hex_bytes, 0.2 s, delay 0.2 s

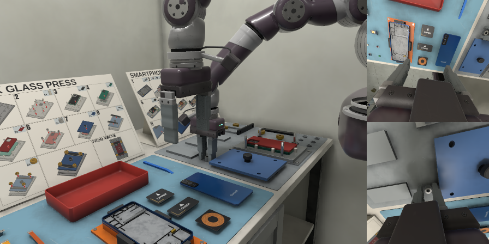R 62 306 748, -1 100 0, 76 1 -65, 25. L 4 148 502, -1 100 1, 65 0 76, 88. Base. Camera 322, -1 25 97, 100 4 0

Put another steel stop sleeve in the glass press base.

800800800800800800E538008008008008008000F8800800800
